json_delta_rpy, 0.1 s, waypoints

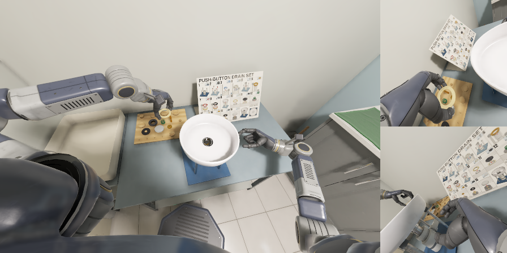R 476 -150 150, -42 90 -14, 91 42 0, 44, tips 15 17 124, 24 76 125, 6 76 125, -10 40 66, -22 39 59. L 469 221 259, 0 0 -100, -96 30 0, 52, tips 15 -14 124, 24 -81 126, 6 -81 125, -10 -41 59, -21 -41 54. Base. Head 13 52. Camera 107 18 664, 60 14 -79, 23 -97 0

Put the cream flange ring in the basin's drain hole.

{"right": {"position": {"x": 0.2, "y": 0.2, "z": 0.6}, "rotation": {"roll": -0.2, "pitch": -0.1, "yaw": -0.2}, "grip": 0.45, "thumb": {"thumb_x": 0.1, "thumb_y": -0.2, "thumb_z": 0.0}, "index": {"index_x": 0.0, "index_y": 0.1, "index_z": 0.0}, "middle": {"middle_x": 0.0, "middle_y": 0.1, "middle_z": -0.1}, "ring": {"ring_x": 0.0, "ring_y": 1.0, "ring_z": -1.0}, "little": {"little_x": 0.2, "little_y": 0.0, "little_z": 0.0}}, "left": {"position": {"x": -15.5, "y": -46.9, "z": 31.4}, "rotation": {"roll": -0.2, "pitch": 0.3, "yaw": -0.1}, "grip": 0.40, "thumb": {"thumb_x": 0.0, "thumb_y": -4.6, "thumb_z": 0.3}, "index": {"index_x": -0.5, "index_y": 2.5, "index_z": -0.2}, "middle": {"middle_x": 0.0, "middle_y": 2.4, "middle_z": -0.3}, "ring": {"ring_x": -0.2, "ring_y": -0.2, "ring_z": -0.1}, "little": {"little_x": 1.0, "little_y": 0.9, "little_z": 0.6}}, "base": {"forward": -0.2, "left": -0.1, "turn_left": 0.0}, "head": {"pan": 0.1, "tilt": -0.4}}
